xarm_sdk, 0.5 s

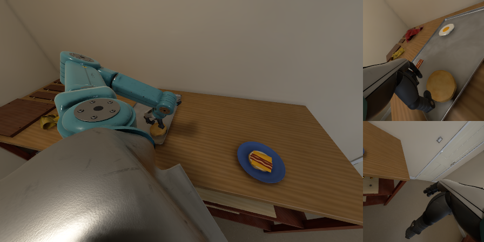R 414 -388 260, 0 0 -100, 100 0 0, 96, tips 15 -12 123, 21 106 124, 4 106 125. L 199 506 64, 0 -1 -100, 51 -86 0, 26, tips 16 -18 106, 16 -76 108, 6 -43 74. Base. Head 59 46. Camera 98 69 540, 36 60 -72, 86 -52 0
right.set_servo_cartesian([414.2, -387.7, 260.5, 180.0, 0.0, 90.1])
right.set_gripper_position(850)
right.move_thumb(15.0, -12.0, 123.1)
right.move_index(21.2, 105.6, 124.3)
right.move_middle(4.1, 106.3, 125.3)
left.set_servo_cartesian([199.2, 506.5, 64.0, 179.8, 0.2, 30.6])
left.set_gripper_position(231)
left.move_thumb(16.4, -18.4, 106.3)
left.move_index(16.3, -75.6, 107.7)
left.move_middle(5.8, -43.5, 74.4)
base.move(0.0, 0.0, 0.0)
head.move(59.0, 45.8)

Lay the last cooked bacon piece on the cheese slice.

right.set_servo_cartesian([413.8, -387.8, 260.6, 180.0, 0.0, 90.0])
left.set_servo_cartesian([124.5, 596.9, 61.7, 180.3, -0.1, 51.5])
left.set_gripper_position(232)
left.move_thumb(16.5, -18.5, 107.0)
left.move_middle(5.7, -43.2, 73.7)
base.move(0.0, 0.1, 0.0)
head.move(58.9, 45.8)
